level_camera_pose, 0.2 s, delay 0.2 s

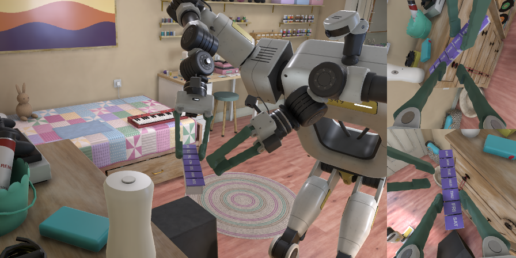R 7 368 782, -4 76 -65, -99 -14 -10, 38. L 69 365 720, -82 55 -17, 40 74 54, 26. Camera 443, 1 36 93, 100 -4 0
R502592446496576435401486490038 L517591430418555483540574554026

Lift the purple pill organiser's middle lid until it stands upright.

R503592445495576435401486491000 L516591430418554483538575554026
